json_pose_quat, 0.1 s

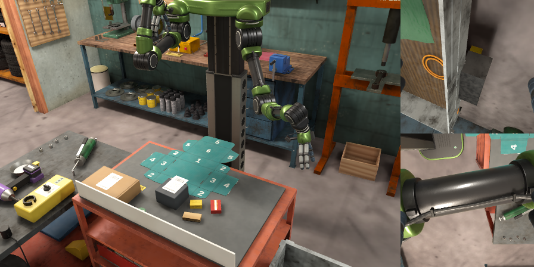R 272 -205 1495, 0 0 -100, 100 0 0, 126, tips 0 -75 146, 12 74 147, -12 74 147. L 532 685 1061, 33 34 -88, -94 6 -33, 126, tips 0 75 145, 12 -74 147, -12 -74 147. Base. Camera 1819 866 1968, -75 -42 -52, -47 88 -4
{"right": {"position": [0.272, -0.205, 1.495], "rotation": [0.000, -0.707, -0.707, 0.001], "gripper": 0.126, "thumb": [0.000, -0.075, 0.146], "index": [0.012, 0.074, 0.147], "middle": [-0.012, 0.074, 0.147]}, "left": {"position": [0.532, 0.685, 1.061], "rotation": [0.247, -0.684, 0.686, 0.004], "gripper": 0.126, "thumb": [0.000, 0.075, 0.145], "index": [0.012, -0.074, 0.147], "middle": [-0.012, -0.074, 0.147]}, "base": [0.000, 0.000, 0.000]}

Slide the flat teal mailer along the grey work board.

{"right": {"position": [0.273, -0.205, 1.495]}, "left": {"position": [0.532, 0.684, 1.062]}, "base": [0.008, -0.050, 0.009]}
